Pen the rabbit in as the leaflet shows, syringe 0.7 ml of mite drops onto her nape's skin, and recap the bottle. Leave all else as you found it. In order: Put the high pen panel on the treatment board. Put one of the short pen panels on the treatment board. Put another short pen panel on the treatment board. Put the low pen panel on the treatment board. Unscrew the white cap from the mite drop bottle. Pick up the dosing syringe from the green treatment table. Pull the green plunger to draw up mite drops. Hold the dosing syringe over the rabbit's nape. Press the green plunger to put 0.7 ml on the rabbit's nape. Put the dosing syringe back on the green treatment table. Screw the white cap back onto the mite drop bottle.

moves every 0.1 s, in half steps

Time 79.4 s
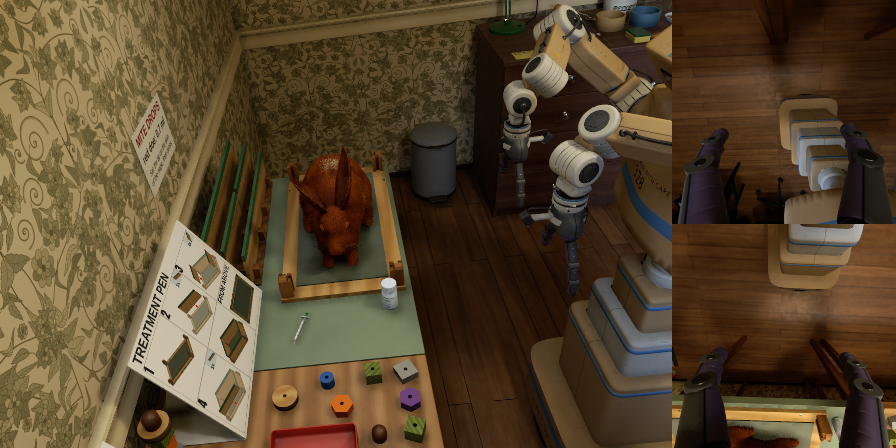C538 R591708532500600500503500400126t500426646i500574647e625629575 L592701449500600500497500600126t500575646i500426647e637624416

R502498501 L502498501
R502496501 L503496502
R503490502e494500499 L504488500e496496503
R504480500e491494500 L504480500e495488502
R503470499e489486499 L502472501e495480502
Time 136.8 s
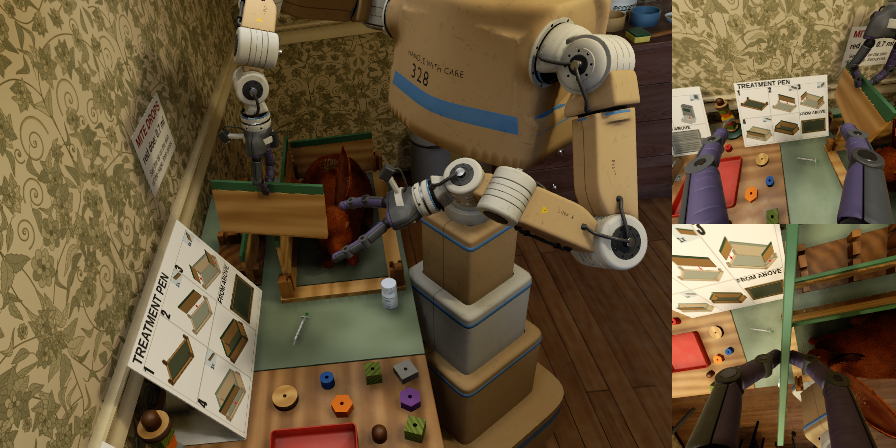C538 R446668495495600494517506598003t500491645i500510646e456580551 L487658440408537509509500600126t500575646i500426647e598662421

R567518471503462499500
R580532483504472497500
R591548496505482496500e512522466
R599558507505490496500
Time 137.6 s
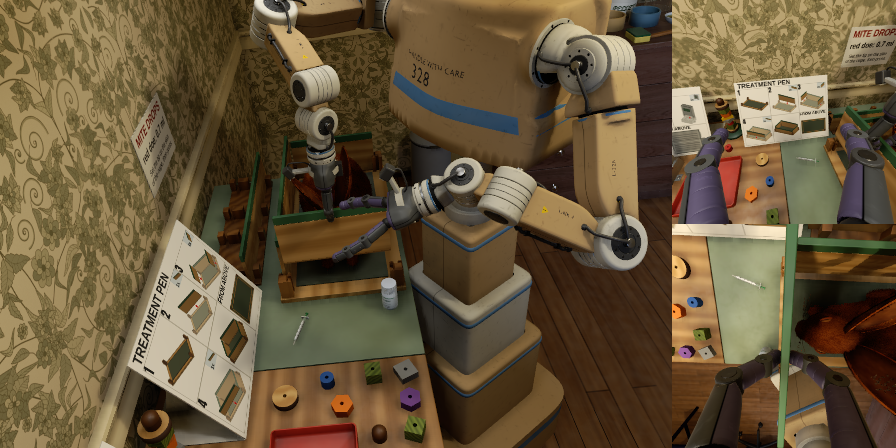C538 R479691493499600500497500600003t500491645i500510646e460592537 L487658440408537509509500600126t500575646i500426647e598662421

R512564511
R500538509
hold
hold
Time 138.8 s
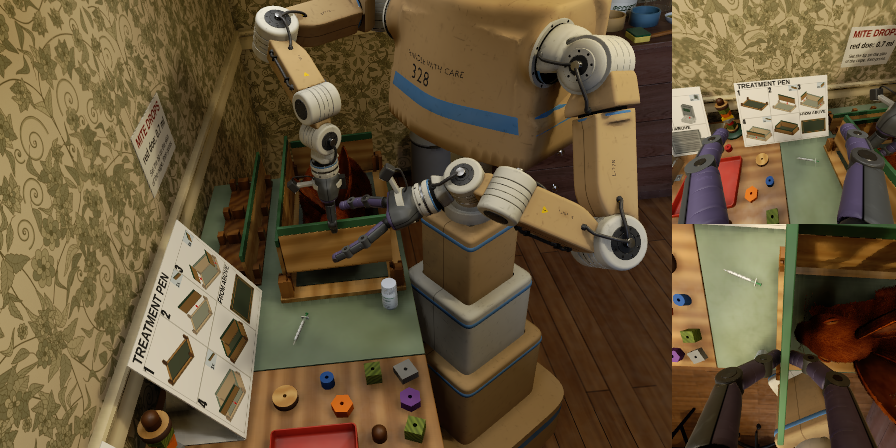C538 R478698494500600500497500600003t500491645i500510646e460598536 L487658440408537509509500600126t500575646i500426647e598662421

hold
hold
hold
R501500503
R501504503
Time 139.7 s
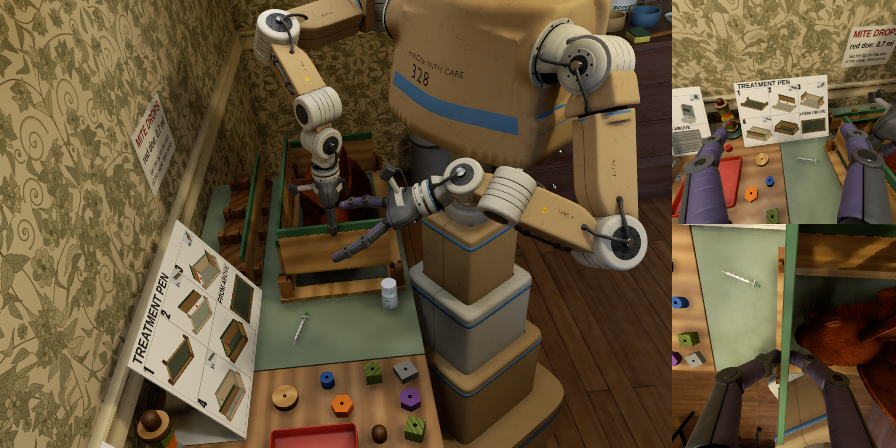C538 R478700494499600500498500600003t500491645i500510646e461600535 L487658440408537509509500600126t500575646i500426647e598662421

R503508504
R501508503
R501508503
R501508503
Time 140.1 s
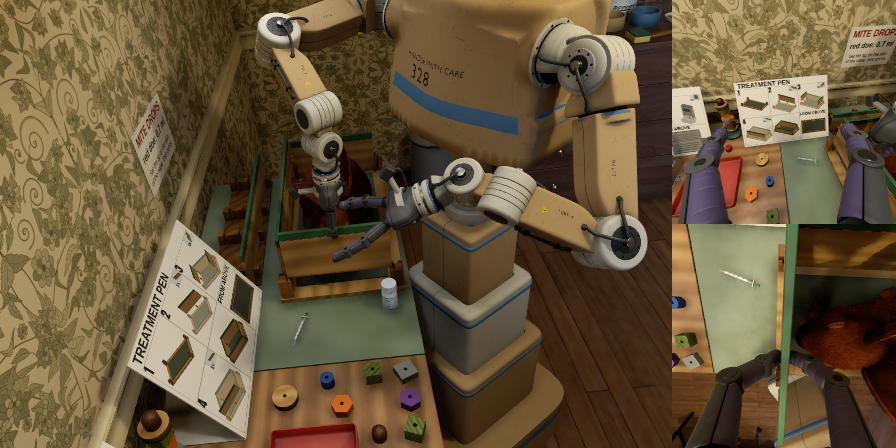C538 R478703494499600500498500600003t500491645i500510646e461602534 L487658440408537509509500600126t500575646i500426647e598662421

R501508503
R501508503
R501508503
R501508503
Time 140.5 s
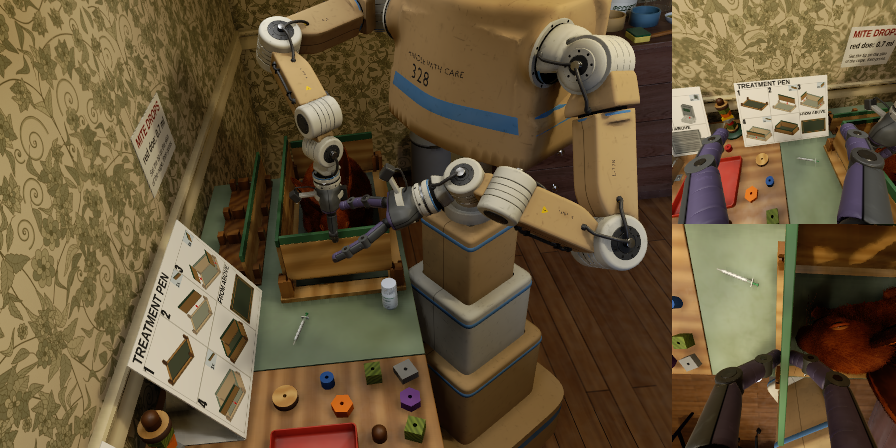C538 R478705494499600500498499600003t500491645i500510646e461603534 L487658440408537509509500600126t500575646i500426647e598662421

R501508503
R503508504
R503508504
R501508503
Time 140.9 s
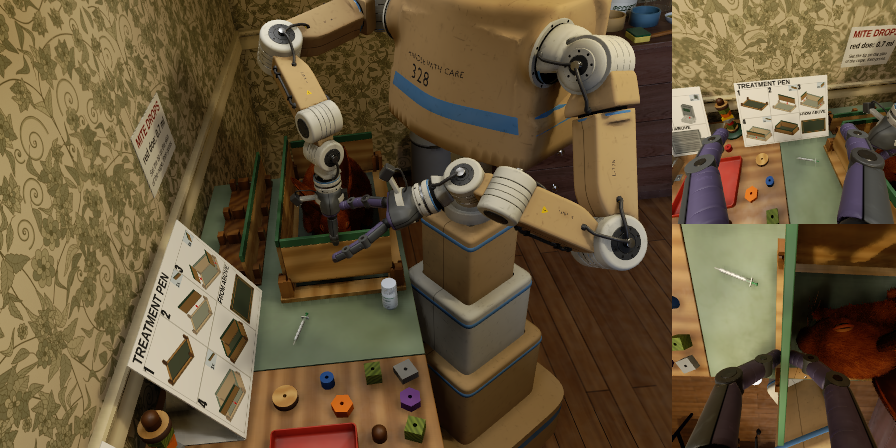C538 R478707494499600500498500600003t500491645i500510646e461605534 L487658440408537509509500600126t500575646i500426647e598662421

R501508503
R501508503
R501508503
R501508503
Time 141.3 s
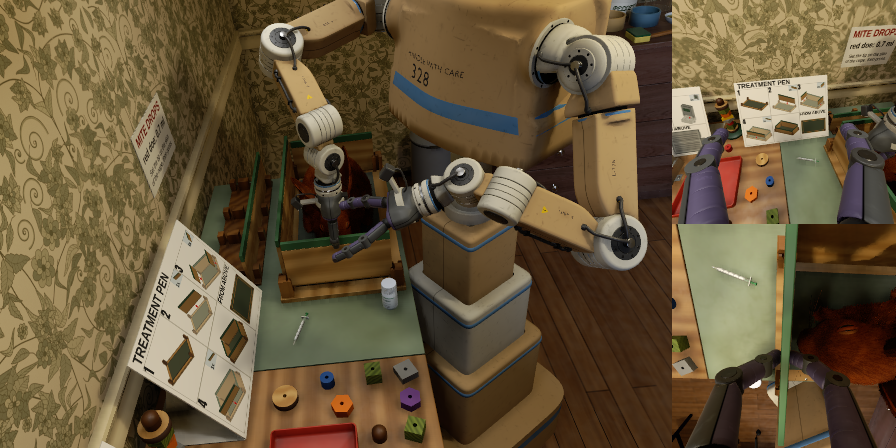C538 R478710494499600500498499600003t500491645i500510646e462607533 L487658440408537509509500600126t500575646i500426647e598662421

R503508504
R500508504
R500508504
R501508503
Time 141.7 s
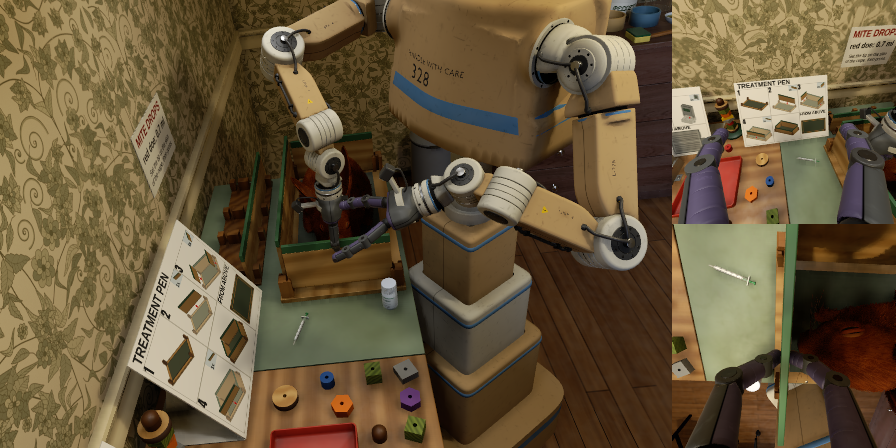C538 R478712494499600500498500600003t500491645i500510646e462609533 L487658440408537509509500600126t500575646i500426647e598662421

R501508503
R501508503
R501508503
R501508503
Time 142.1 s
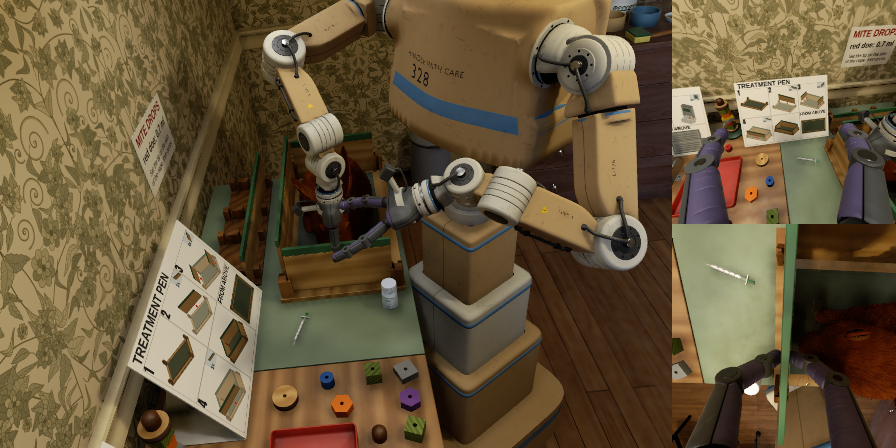C538 R478715494499600500498499600003t500491645i500510646e463610533 L487658440408537509509500600126t500575646i500426647e598662421

R501508503
R503508504
R503508504
R503508504
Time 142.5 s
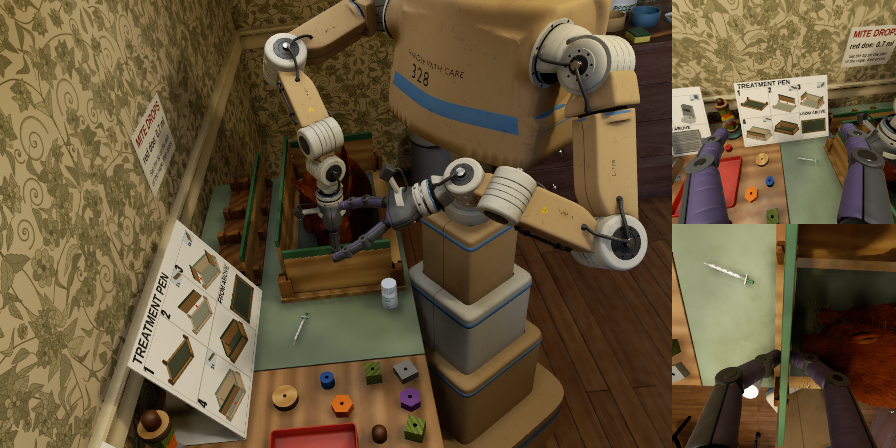C538 R478717494499600500498500600002t500491645i500510645e463612533 L487658440408537509509500600126t500575646i500426647e598662421

R501496503
hold
hold
hold
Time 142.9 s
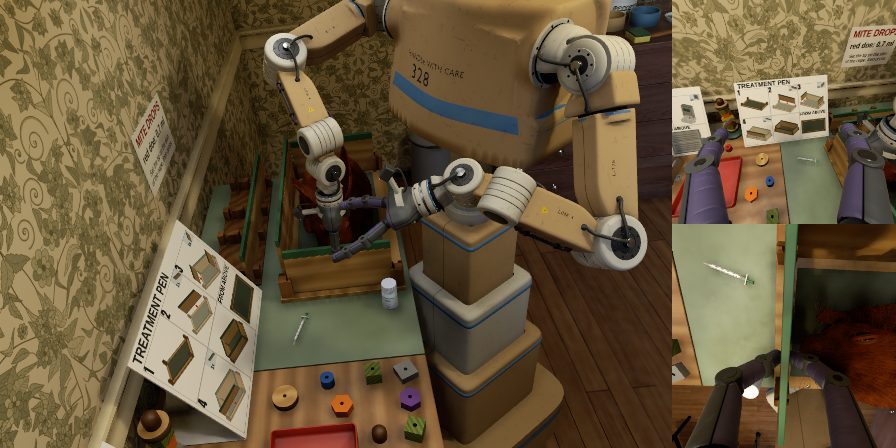C538 R478716494499600500498500600002t500491645i500510645e463612533 L487658440408537509509500600126t500575646i500426647e598662421

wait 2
R503498504t500517491i500475487
Rt500507497i500490496
Rt500499500i500501500
Rt500497500i500503500
Rt500495500i500504500
Rt500491500i500509500
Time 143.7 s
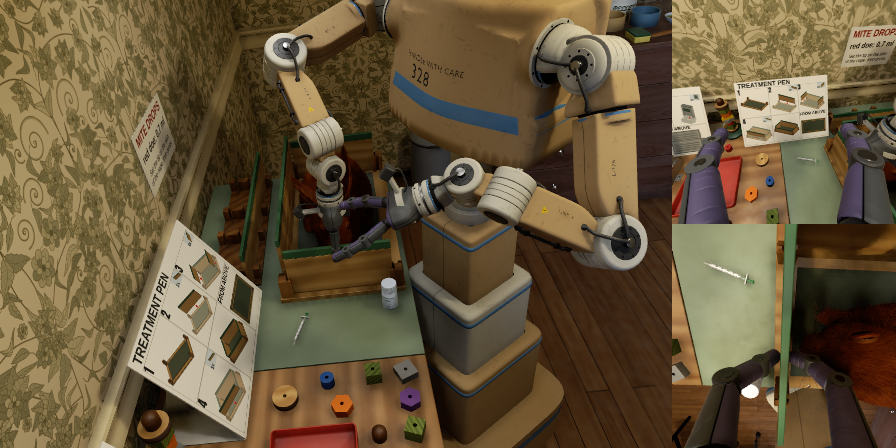C538 R478716494499600500498500600008t500487645i500512646e463612533 L487658440408537509509500600126t500575646i500426647e598662421

Rt500491500i500510500
Rt500495500i500512501
Ri500512502
Ri500513503
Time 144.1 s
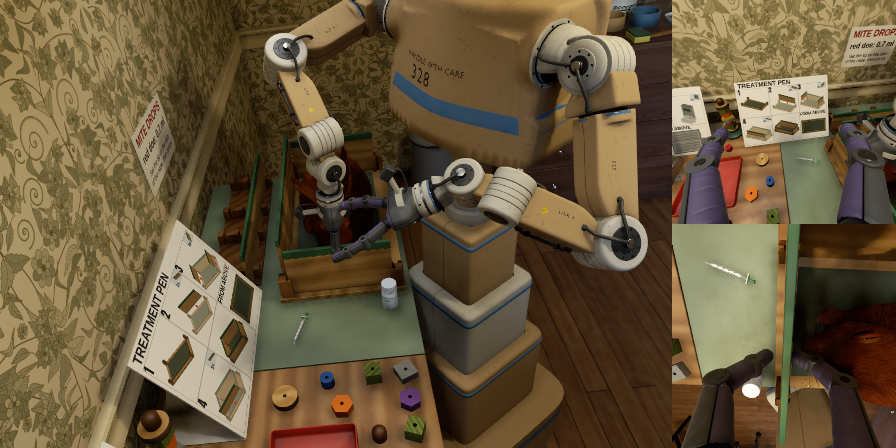C538 R478716494499600500498500600019t500479645i500515644e463612532 L487658439408537509509500600126t500575646i500426647e598662421

R500494509t500500501i500513503
R500468509i500514503
R499438506i500514503
R486416501
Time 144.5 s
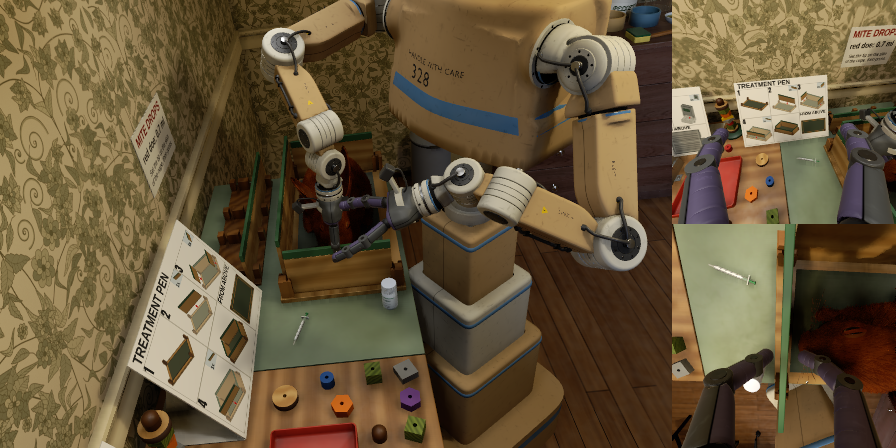C538 R478711494499600500498500600031t500479646i500527647e462608533 L487658440408537509509500600126t500575646i500426647e598662421

R469408499i500497500
R437430502i500492499
R409458504i500491499
R391478506
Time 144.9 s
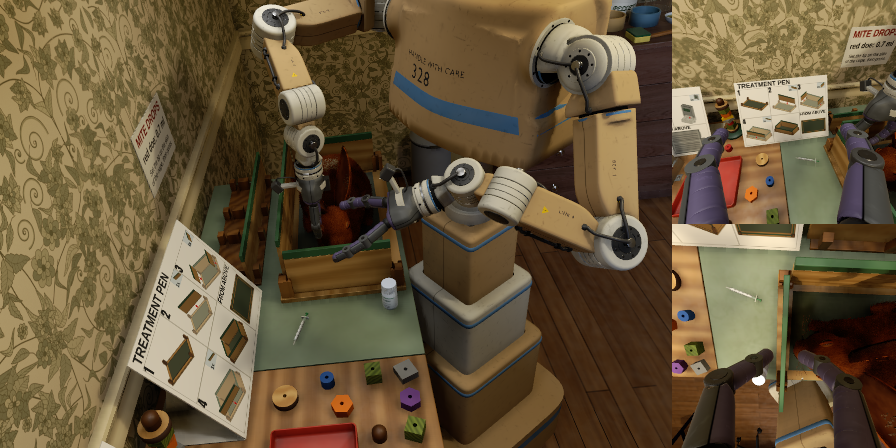C538 R466697494499600500498500600027t500479646i500523647e458598539 L487658440408537509509500600126t500575646i500426647e598662421

R389484510500502500500
R395486520500514500500
R398486535499528502500
R414492548499540502500
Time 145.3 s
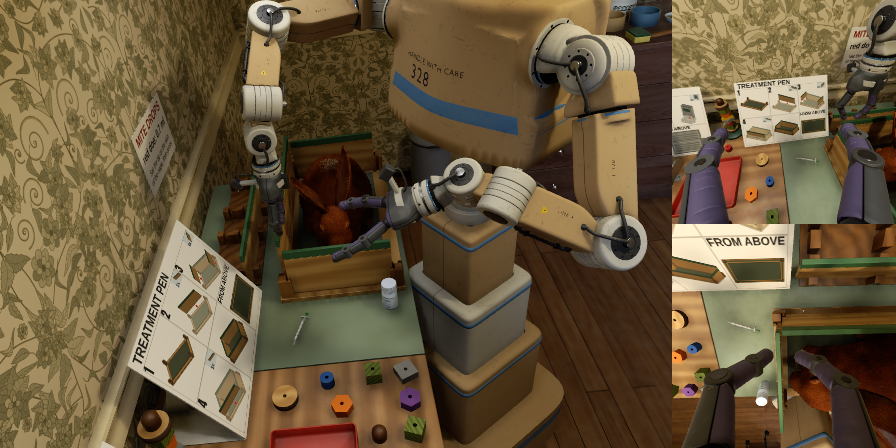C538 R444694497499600501507500600024t500479646i500520647e455597544 L487658440408537509509500600126t500575646i500426647e598662421

R430498557499548502500
R443500562500554500500
R453500561500552500500
R455502560500552500500
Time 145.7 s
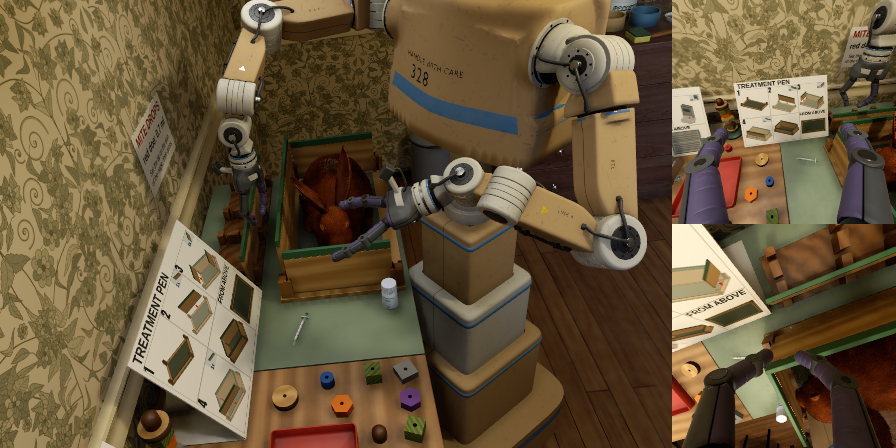C538 R431694509500600500541500591024t500479646i500520647e451598553 L487658440408537509509500600126t500575646i500426647e598662421

R454502562500554500500
R456502563500554500500
R456502563500554500500
R460504567500552500500
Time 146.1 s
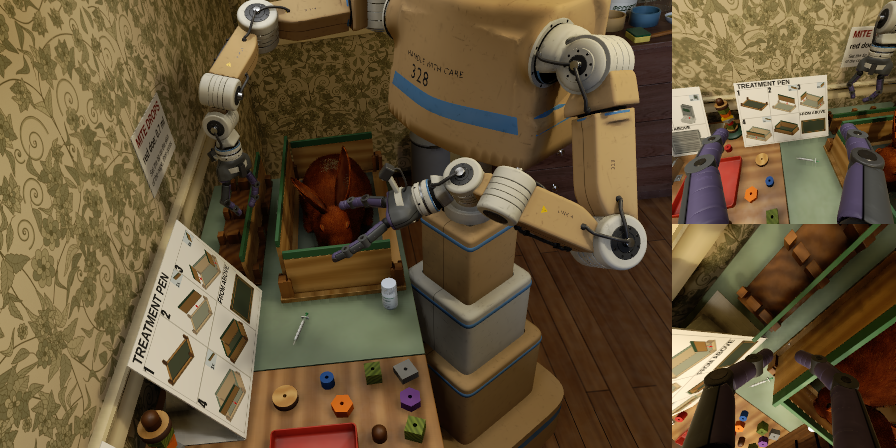C538 R422696521500600500573500569024t500479646i500520647e448601562 L487658440408537509509500600126t500575646i500426647e598662421

R464504574500552500500
R469506588500552500500
R480510598500550500500e493504570
R491514607501544503500
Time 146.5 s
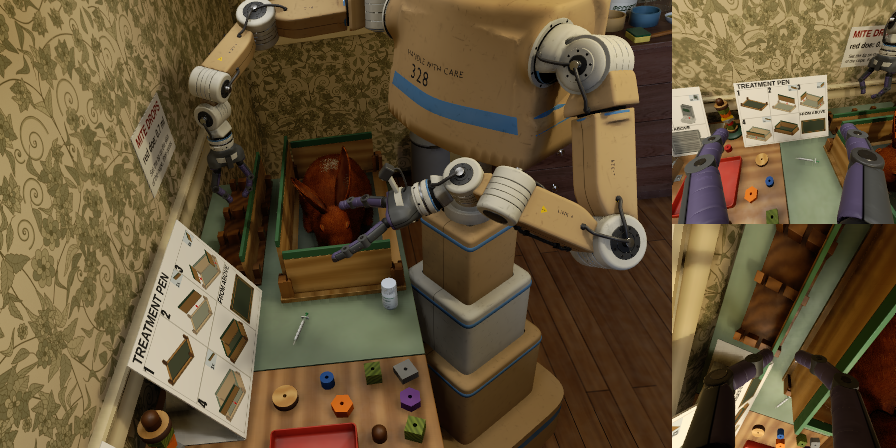C538 R415698538501600500592500538024t500479646i500520647e446602575 L487658440408537509509500600126t500575646i500426647e598662421

R498516611502538501500
R502516608500534500500
R503520607500534500500
R503538589500528500500
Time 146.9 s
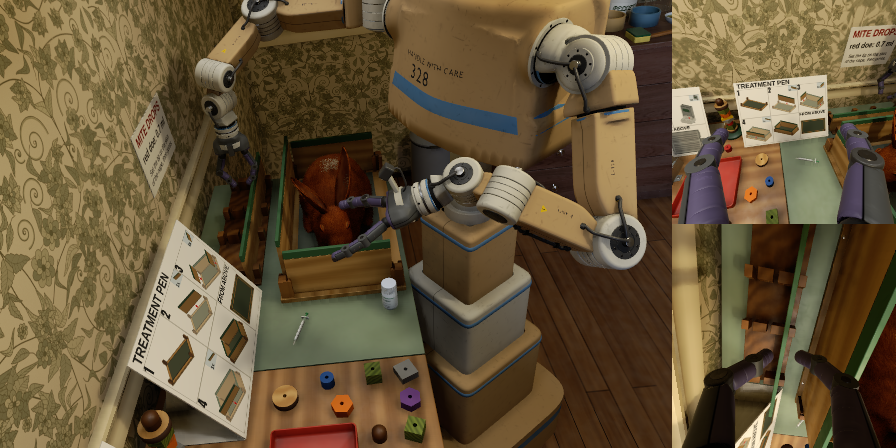C538 R414702560500600500599500513024t500479646i500520647e448604593 L487658440408537509509500600126t500575646i500426647e598662420

R504558564500520500500
R502570533500510500500
R502570513
R504544500
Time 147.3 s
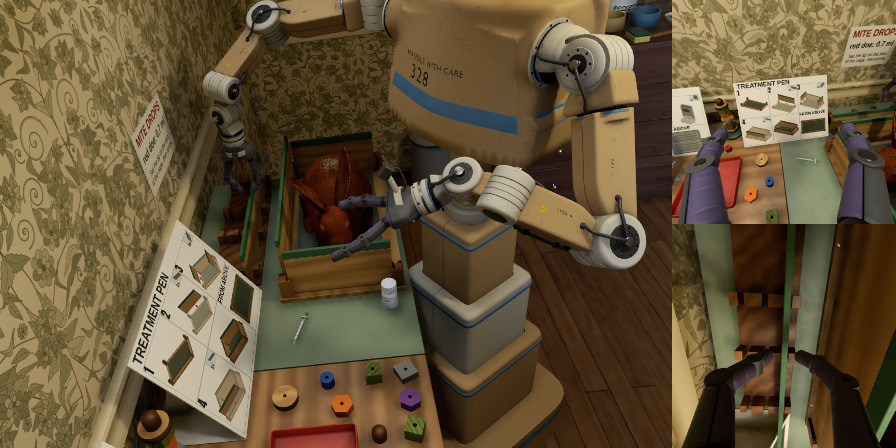C538 R414715569501600500600499503024t500479646i500520647e449612596 L487658440408537509509500600126t500575646i500426647e598662420

R505516498
hold
hold
hold
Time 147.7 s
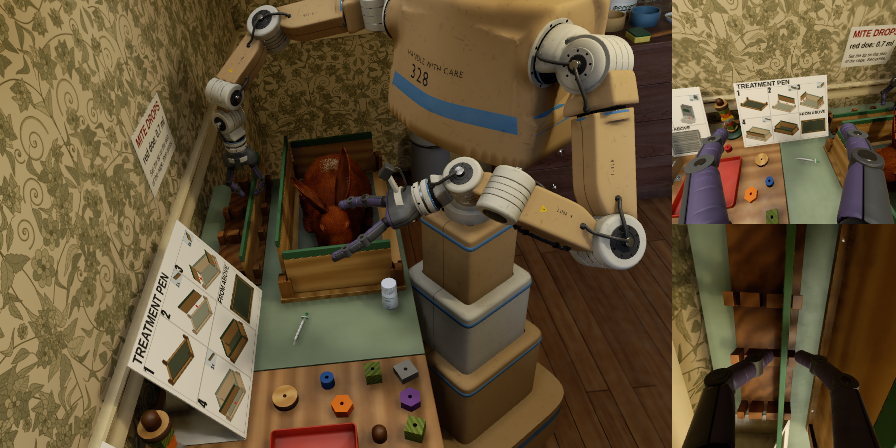C538 R414718569500600500600500504024t500479646i500520647e449613595 L487658440408537509509500600126t500575646i500426647e598662420

hold
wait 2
R504494497
hold
R504496497
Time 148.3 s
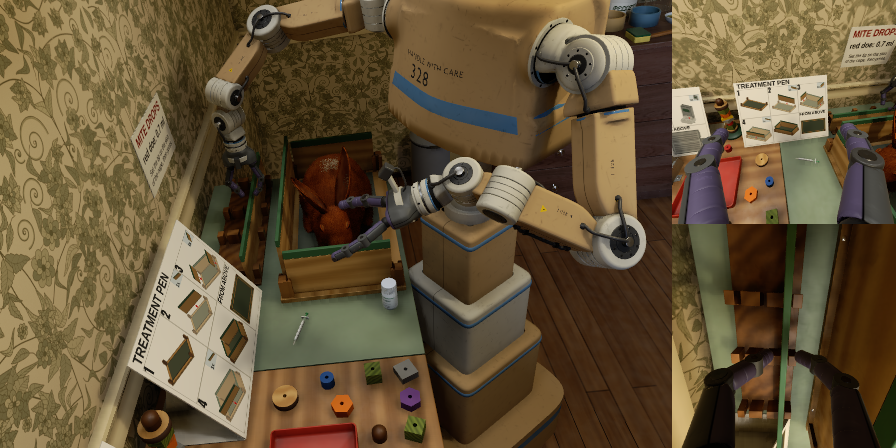C538 R414718569500600500600500504024t500479646i500520647e449613595 L487658440408537509509500600126t500575646i500426647e598662420

hold
hold
R504516500t500505500i500495500
R504534500502502501500t500506500i500494500
R504544500t500506500i500494500
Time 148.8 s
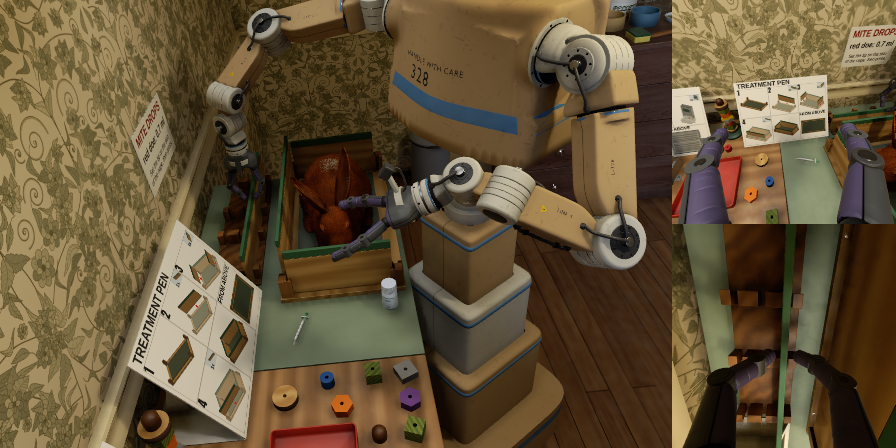C538 R414721569500600500600500503017t500483646i500517647e449616593 L487658440408537509509500600126t500575646i500426647e598662420

R503542499t500506500i500494500
R503526499t500506500i500494500
Rt500506500i500494500
Rt500506499i500498499
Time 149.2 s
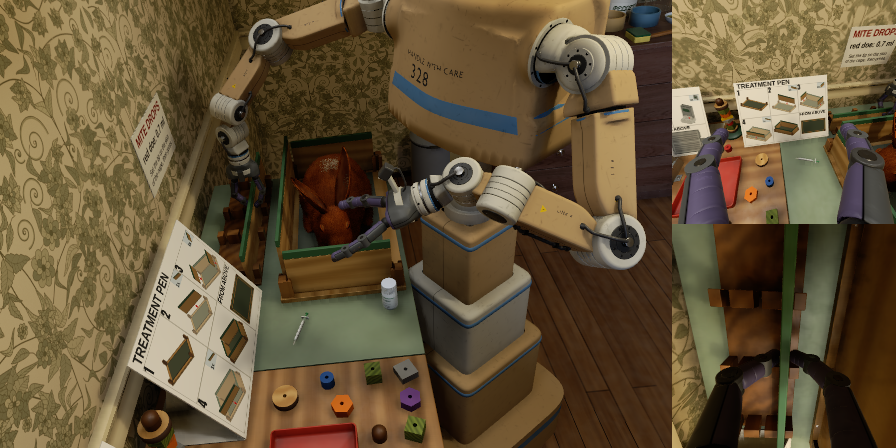C538 R414728569500600501600500503006t500490647i500513648e449620591 L487658440408537509509500600126t500575646i500426647e598662420

Rt500506497i500489495
Rt500517491i500472485
Rt500527483i500458472
Rt500529481i500456468
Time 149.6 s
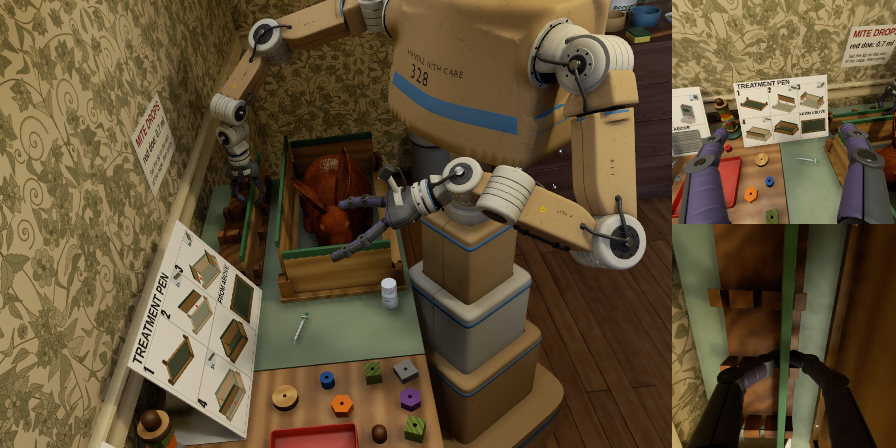C538 R414728569500600501600500503002t500492646i500511647e449620591 L487658440408537509509500600126t500575646i500426647e598662420

R503492502
R502466501t500529481
R503436499
R502410497
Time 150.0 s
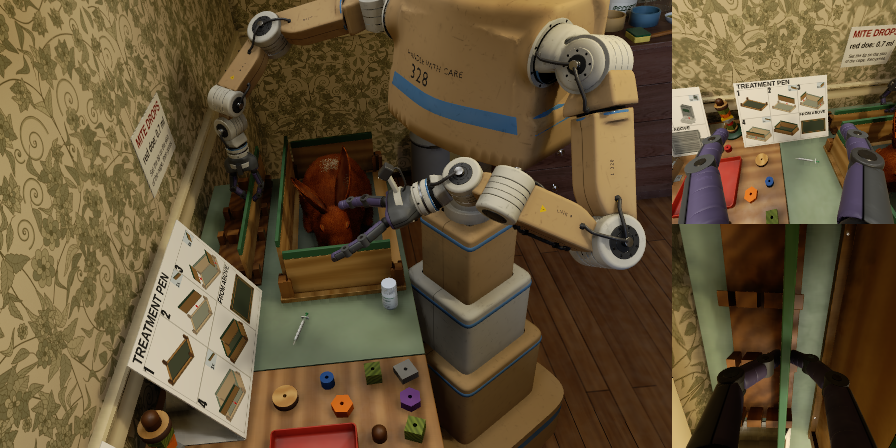C538 R414720569500600501600500503002t500492645i500511647e449616593 L487658440408537509509500600126t500575646i500426647e598662420

R504392497e500438530
R505386496e501434523
R508386490
R513394477
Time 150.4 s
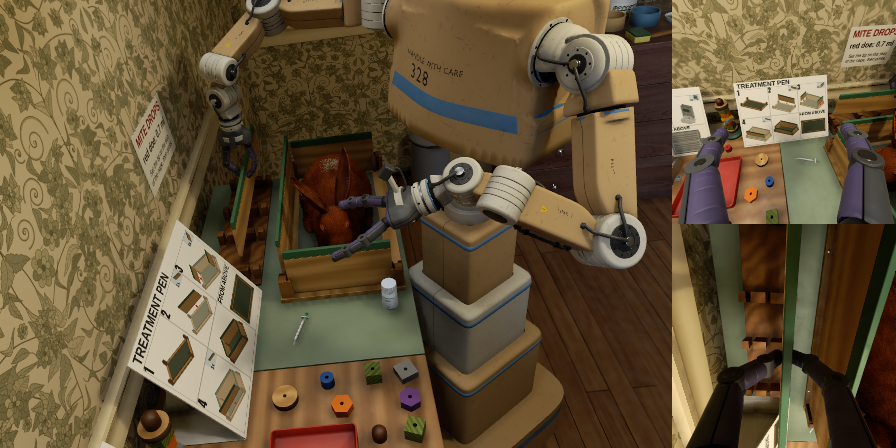C538 R415699568499600500600501503002t500493645i500511647e449604600 L487658440408537509509500600126t500575646i500426647e598662421

R517396466
R519396458e499450486
R522398457e500442479
R523396458e503432474
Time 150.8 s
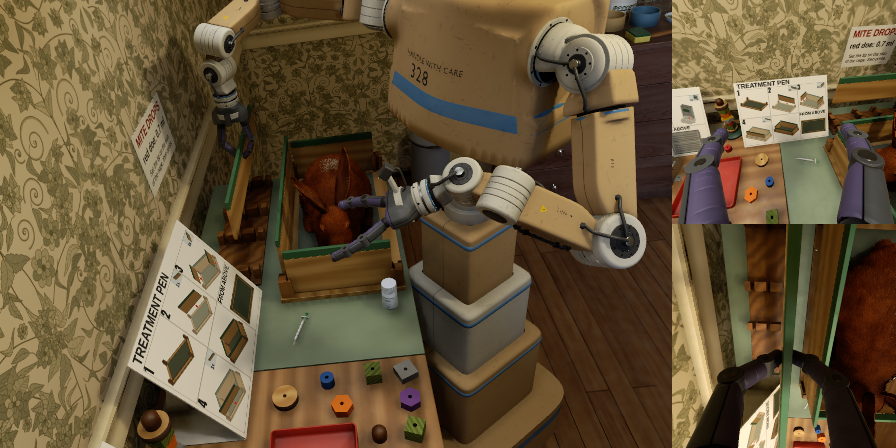C538 R418679559499600500600501503002t500493645i500511647e450594600 L487658440408537509509500600126t500575646i500426647e598662421

R523396462e508424473
R524396472e515420476
R524392477e521420479
R527392485e525426484
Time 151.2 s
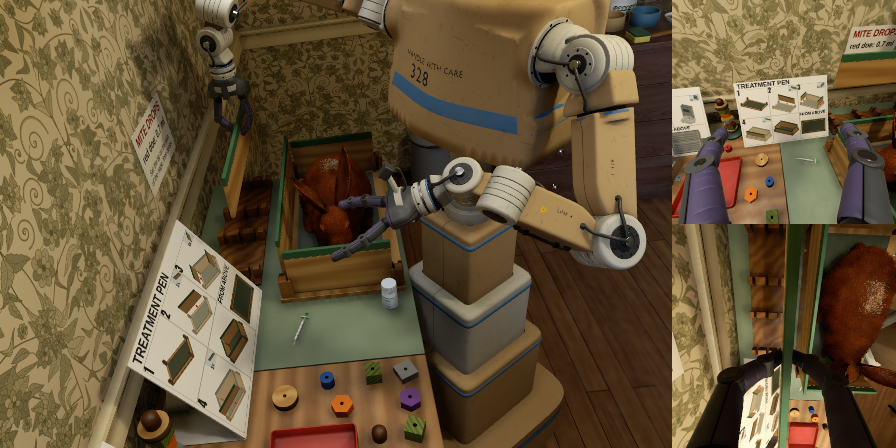C538 R422658554499600500600501503002t500493645i500511647e453578596 L487658440408537509509500600126t500575646i500426647e598662421

R526394489e529426484
R523406492e532432483
R520418493e530442483
R514450496e518466485
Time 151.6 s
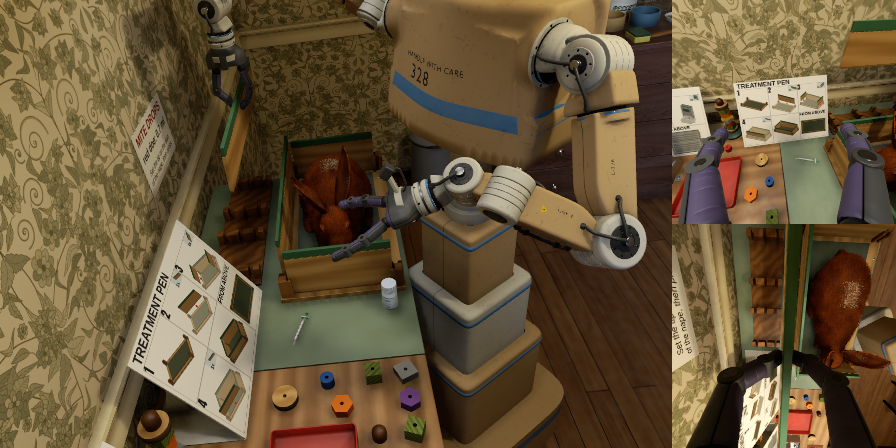C538 R426641553499600500600501503002t500493645i500511647e459565595 L487658440408537509509500600126t500575646i500426647e598662421

Re506486490
hold
hold
hold
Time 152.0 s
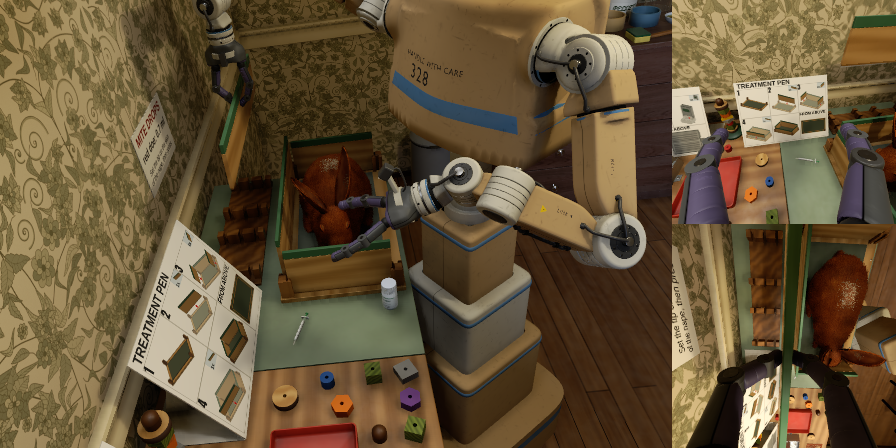C538 R426641553500600501600500503002t500493645i500511647e460563594 L487658440408537509509500600126t500575646i500426647e598662421

hold
hold
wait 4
B499502497
B497509487
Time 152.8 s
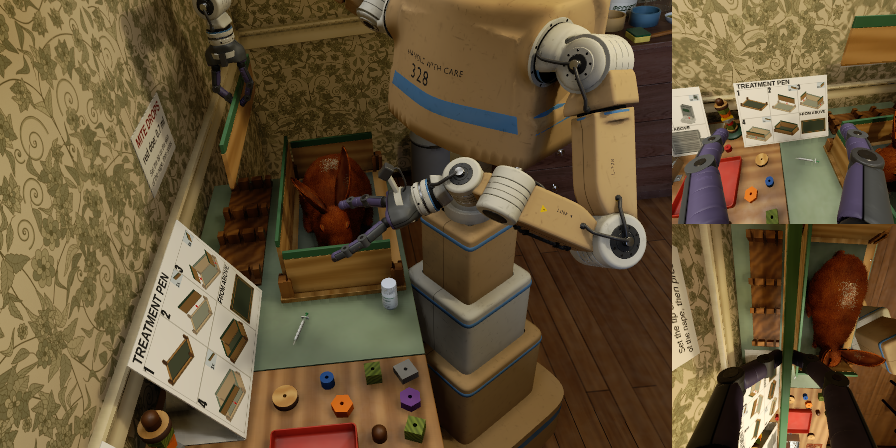C538 R426641553500600500600500502002t500493645i500511647e460563594 L487658440408537509510500600126t500575646i500426647e598662420

B495519474
B493530460
B491539447
B489548435
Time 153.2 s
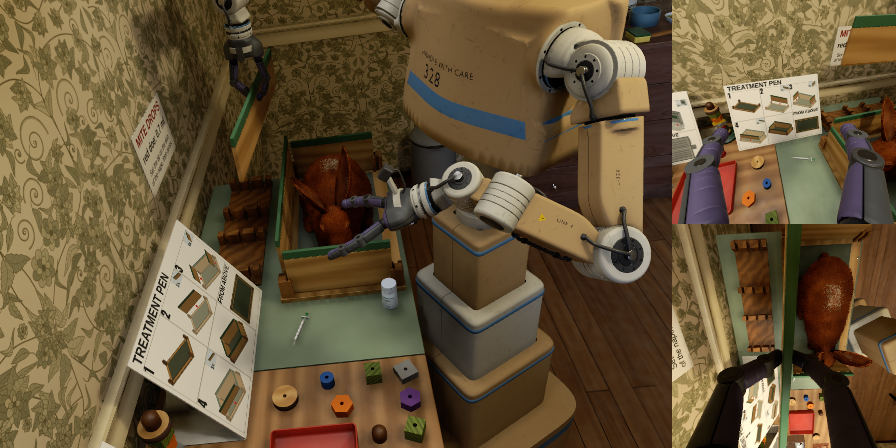C538 R439641560500600500600500492002t500493645i500511647e477563597 L487658441409537519520500598126t500575646i500426647e596662409

B488553429
B488557423
B488558421
B488558421
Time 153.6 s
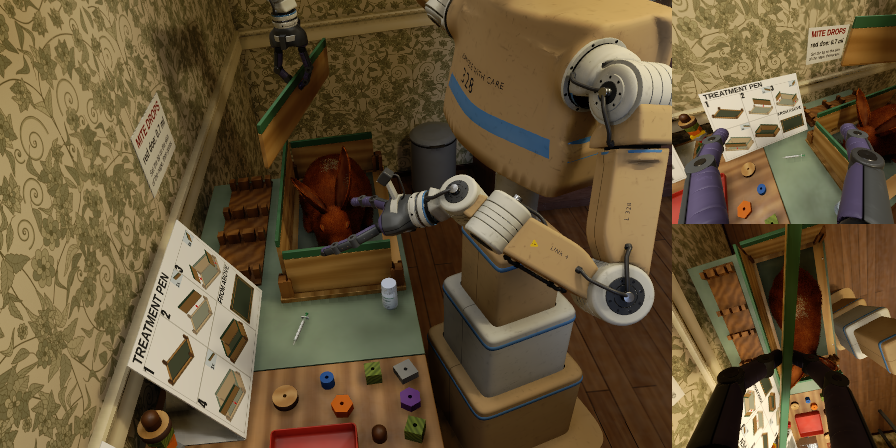C538 R465640569500600500596500471002t500493645i500511647e510563597 L488658443415537537540500592126t500575646i500426647e587662389

B488555426
B488551431
B489544441
B491535452
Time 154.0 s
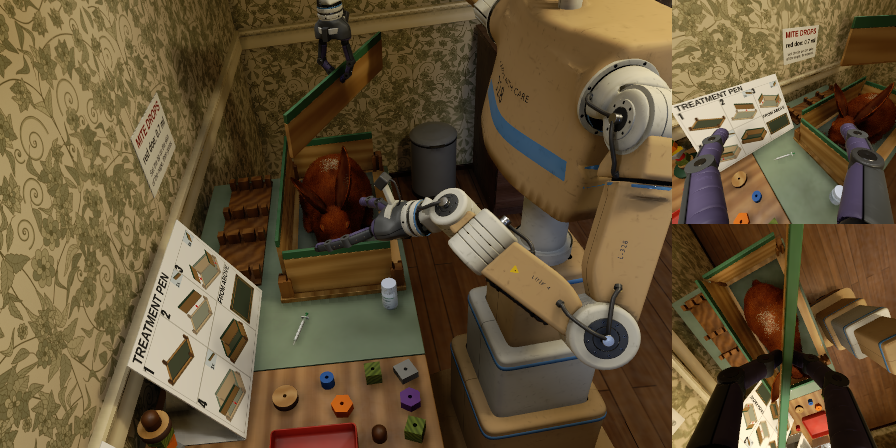C538 R491640571500600501588500453002t500493645i500511647e540563592 L489658444424537553557500582126t500575646i500426647e575662373

B494525466
B497514482
hold
hold
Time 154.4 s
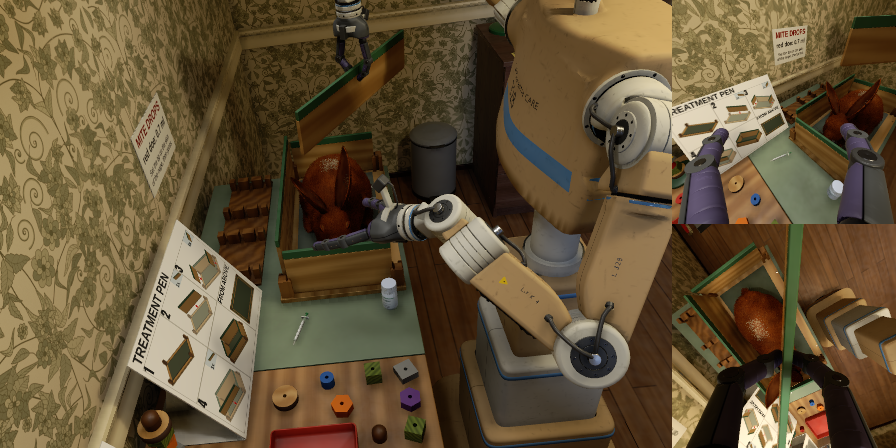C538 R499640571500600501585500448002t500493645i500511647e550563588 L488658444427537558562500578126t500575646i500426647e570662368

hold
hold
hold
hold
